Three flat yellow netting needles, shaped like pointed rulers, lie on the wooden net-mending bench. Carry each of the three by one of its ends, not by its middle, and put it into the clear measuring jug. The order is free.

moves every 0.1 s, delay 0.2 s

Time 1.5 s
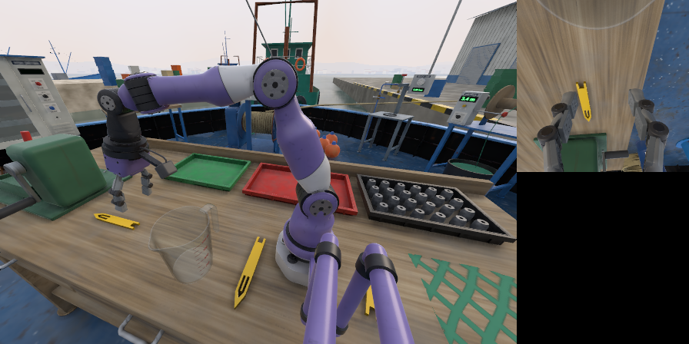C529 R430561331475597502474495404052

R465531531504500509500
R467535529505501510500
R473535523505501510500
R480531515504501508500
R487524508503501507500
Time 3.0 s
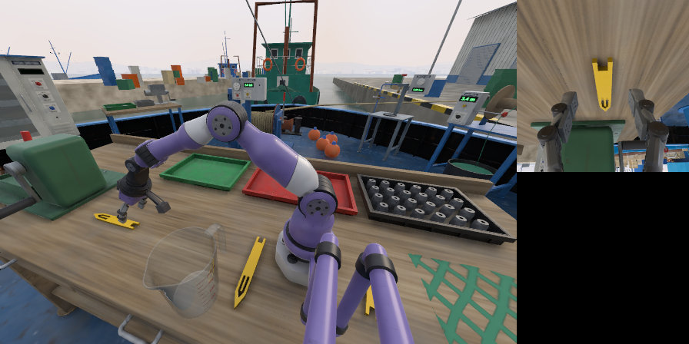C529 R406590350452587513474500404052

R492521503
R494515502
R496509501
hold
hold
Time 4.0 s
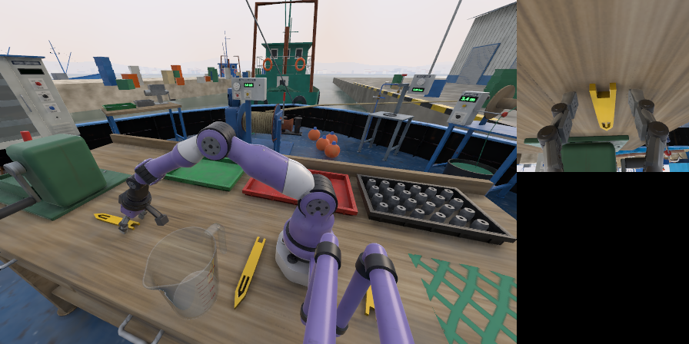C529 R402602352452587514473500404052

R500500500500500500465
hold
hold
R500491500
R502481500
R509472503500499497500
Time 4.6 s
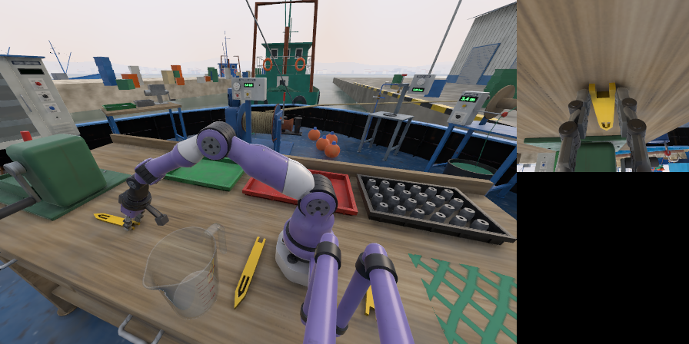C529 R402602352452587513473500404025

R519467506501497494500
R531467509502496491500
R541470511502495488500
R547474512501494487500
R549477512501493486500
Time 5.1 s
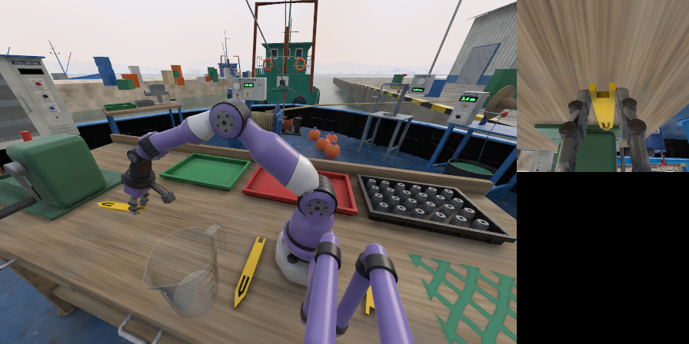C529 R412585355460591513478504403025

R551478511502493485500
R551479511502494485500
R552480511501494486500
R552481511500494486500
R553483511500494486500
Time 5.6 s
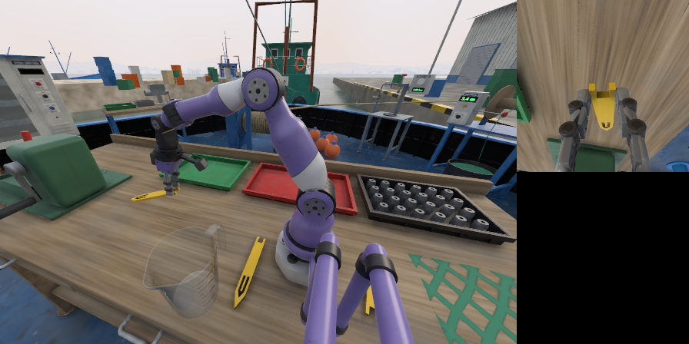C529 R439573361482598512492511401025

R553484511500494486500
R554485511499494487500
R554486511499494487500
R553489510499494487500
R551491509499494488500
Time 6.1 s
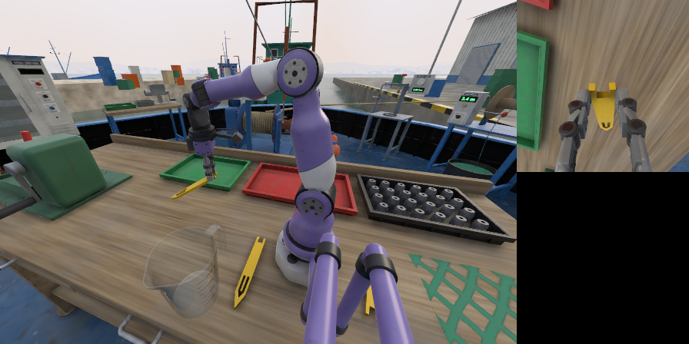C529 R468563367503599511506510401025

R550492507498495490500
R549493506498495490500
R548495504498495490500
R548496503497495491500
R548495502497495491500
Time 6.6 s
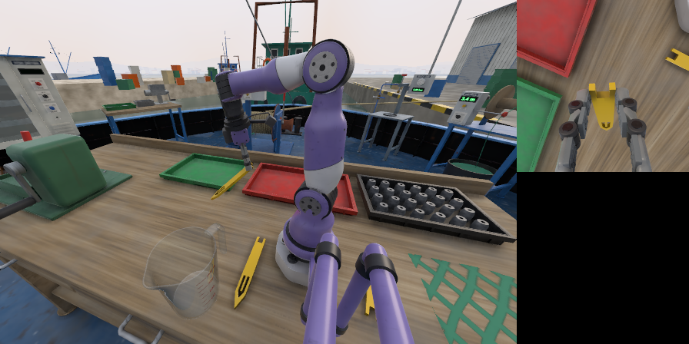C529 R495558372520598509518505402025

R549495502497495491500
R551495501496495490500
R554495501496494489500
R555496500495494488500
R556496498494495487500
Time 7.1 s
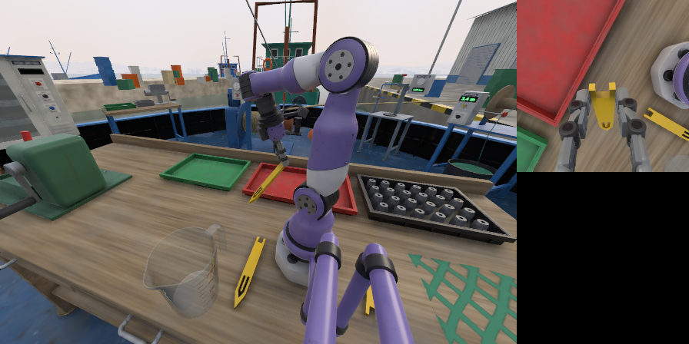C529 R522555373533594505528496404025

R556498495493495486500
R556499491492495485500
R551501488490496484500
R544503486488498483500
R538505484487498484500
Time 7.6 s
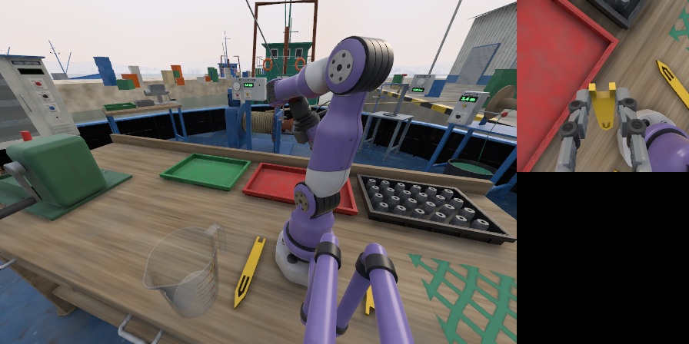C529 R549554371552586499534479408025

R534506483487498485500
R529506484487499485500
R524507484487500485500
R519509484487501486500
R516510485486502487500
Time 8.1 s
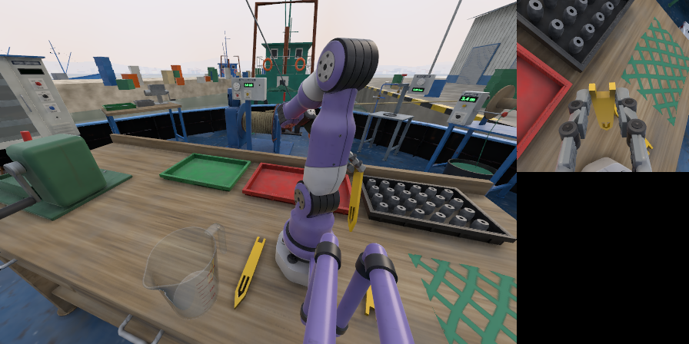C529 R570557363574566484527450418025

R512511486486503487500
R508513487487505487500
R503515488488506487500
R500516489489507487500
R497517489491508487500
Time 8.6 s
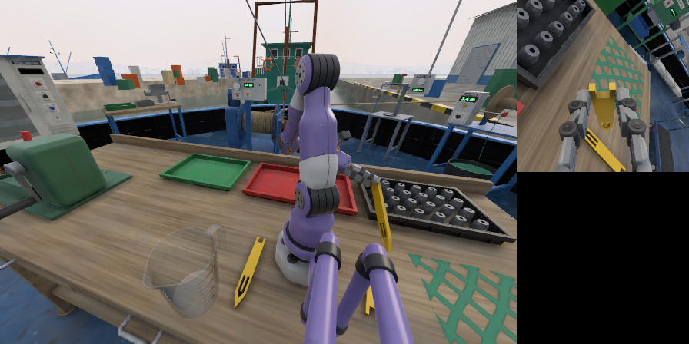C529 R578564354587535464503425434025

R495518489493509487500
R494518491494508488500
R494516492495506491500
R495511494497504494500
R497507496499503496500
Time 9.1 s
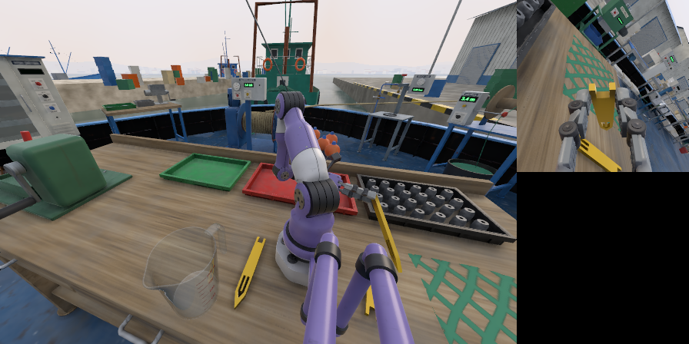C529 R576573349586509450477418447025

R498504498
hold
hold
hold
R498508495500500501500
R496516491500499502500
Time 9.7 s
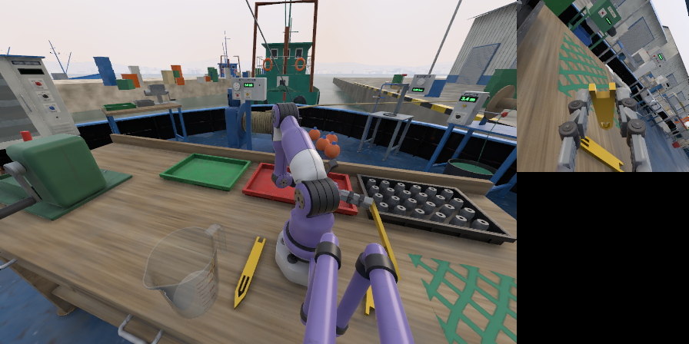C529 R575576347584501446469419450025

R495516492501499502500
R494512496502499502500
R489506504501498503500
R484502511501498503500
R480500515501498502500
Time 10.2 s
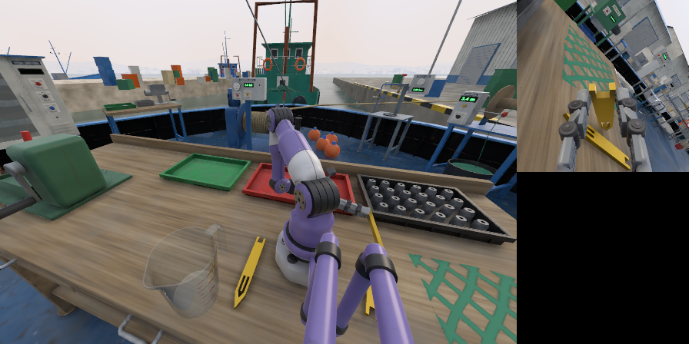C529 R573582344585504447472419449025

R479499517501497502500
R478499518501496502500
R478499518501496502500
R479498517501497502500
R483497514501498503500
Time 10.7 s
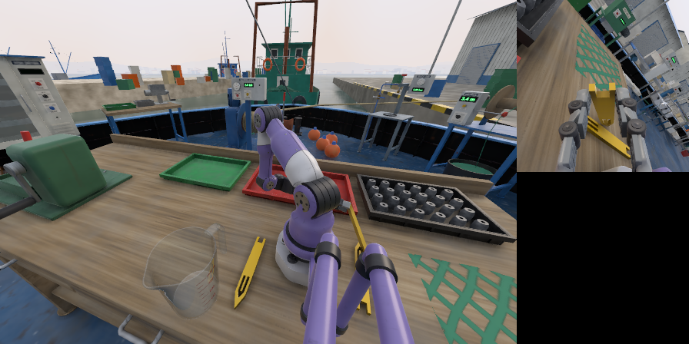C529 R562583352588508452479418446025

R497494505500501503500
R511490495498505502500
R517490485497508501500
R518492476497509500500
R515497470497510500500
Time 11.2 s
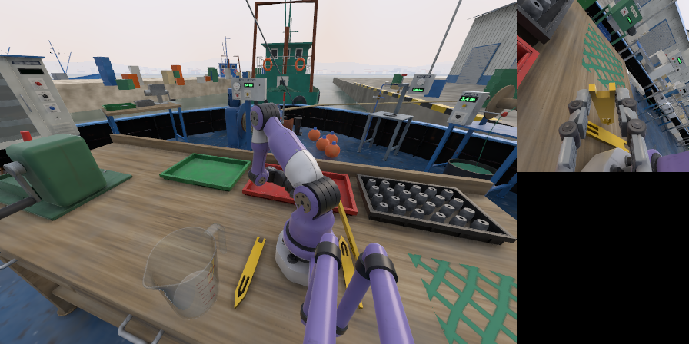C529 R557580356587513452482417447025

R512502467497511500500
R510504466497512500500
R508504467497512500500
R506504470498511500500
R505503475499510500500
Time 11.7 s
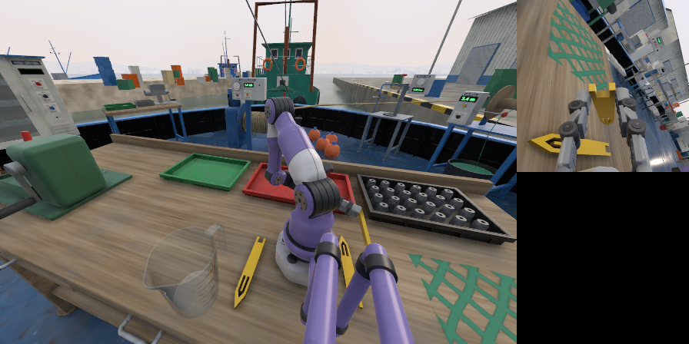C529 R565579340576509435473414456025

R503502485
hold
hold
hold
R493500497499506498500
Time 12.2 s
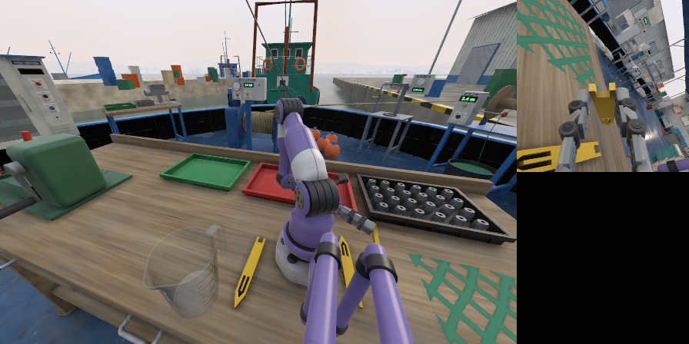C529 R568580330567508426467414462025

R486501495499512497500
R485503496500512498500
R486506498501510499500
R491508500502505500500
R498509502502500501500
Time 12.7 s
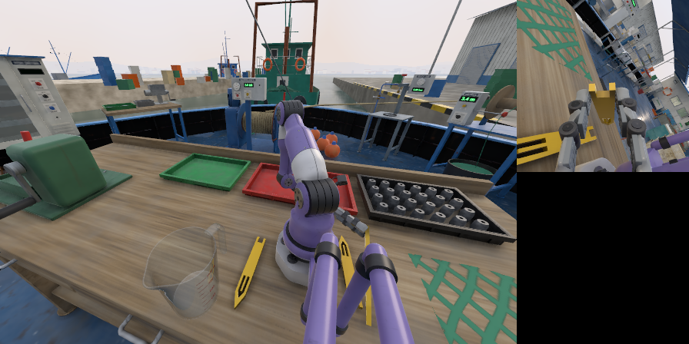C529 R563581328557506418460414467025

R503504509503495502500
R506498516504492503500
R508496518504490503500
R510496517504489502500
R511496518504489502500
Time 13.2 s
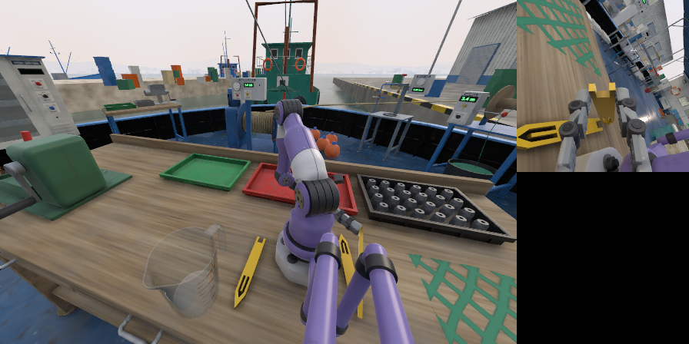C529 R562583332558511419463415462025

R512495519504490502500
R512495519505489502500
R511496519505489502500
R510496520504489502500
R510495520504489502500
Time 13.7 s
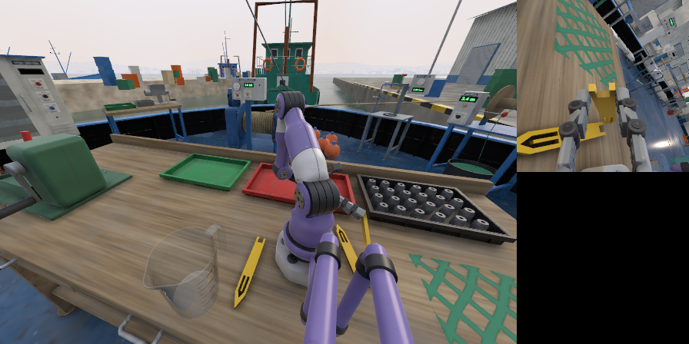C529 R568581342572520433476417450025

R508495518504490502500
R506495515504490502500
R503490506504491503500
R501484500504492502500
R499482513505491502500
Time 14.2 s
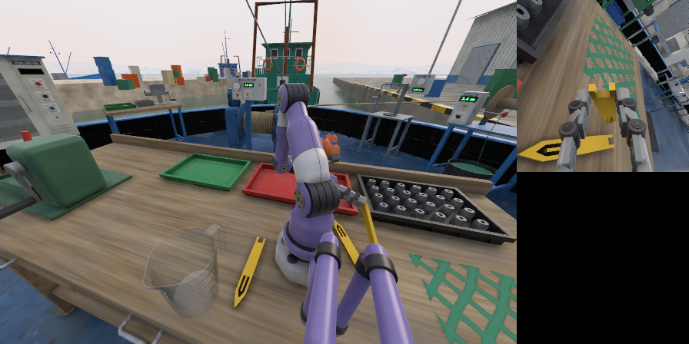C529 R573578353583529452492421439025

R498483531506489501500
R494487539507489501500
R489490541507489502500
R484493541507489503500
R483495537507489503500
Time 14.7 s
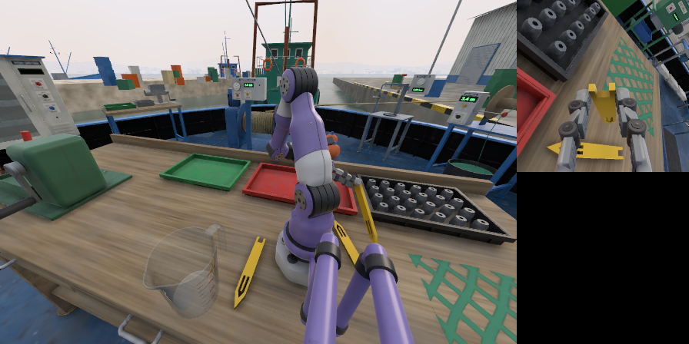C529 R571569365589537472508429430025

R489497523
hold
R499501501501499500500
hold
R500500501500500500500
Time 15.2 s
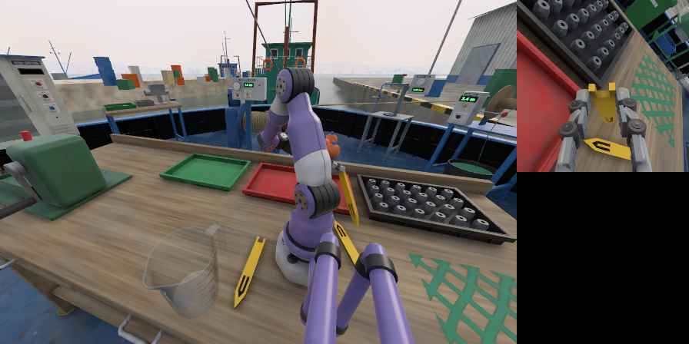C529 R565567378590542486519434427025

hold
R500500500
R499501498
R495507493
R490513488
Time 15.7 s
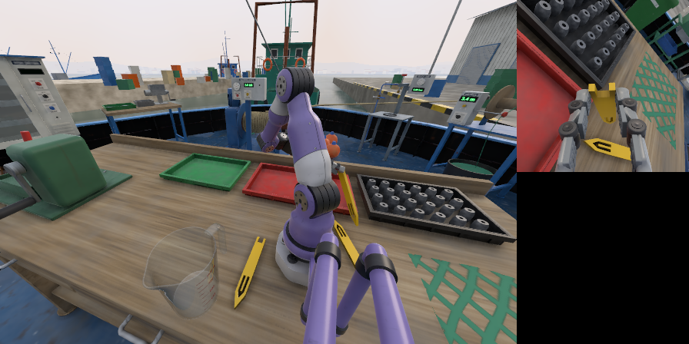C529 R565567378590542486519435427025

R489513488499501499500
R488510491
R481506494500500500500
R474502496501499501500
R473500496501499501500
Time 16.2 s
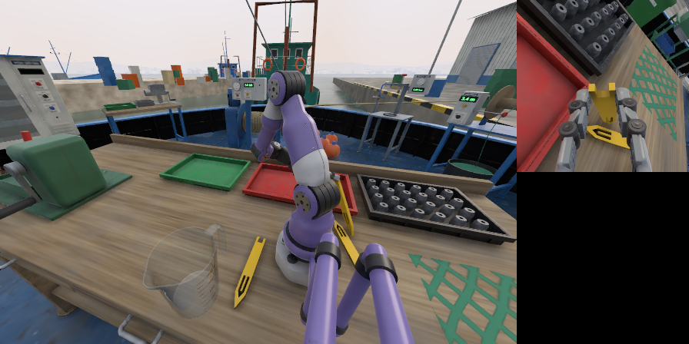C529 R559573373590540486518434427025

R476499495
R478499494501500501500
R482498494501500502500
R497493496499501504500
R513489496497502505500
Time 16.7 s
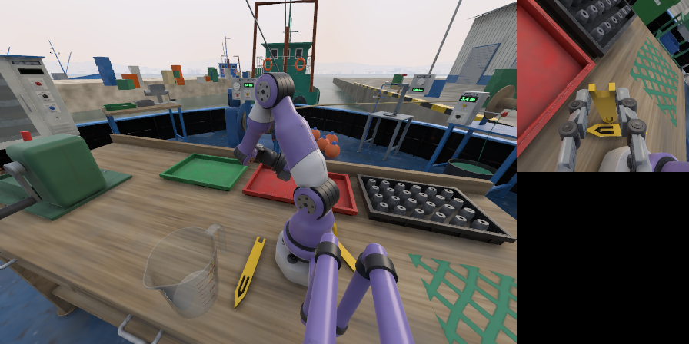C529 R545573370590542488520436426025

R522492487495506501500
R524497476494511496500
R524502468493514494500
R523505464493516493500
R522507463494517492500
